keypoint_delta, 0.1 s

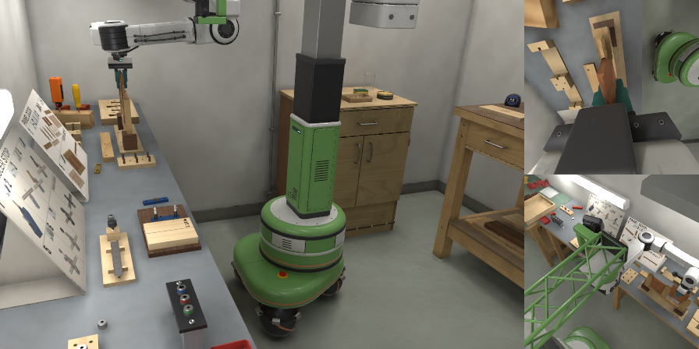R -581 402 1919, 0 100 0, 94 0 35, 18. Base. Camera 622, 1 38 92, 100 -4 0

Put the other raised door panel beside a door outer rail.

R500536500517500507483500494 B500500500
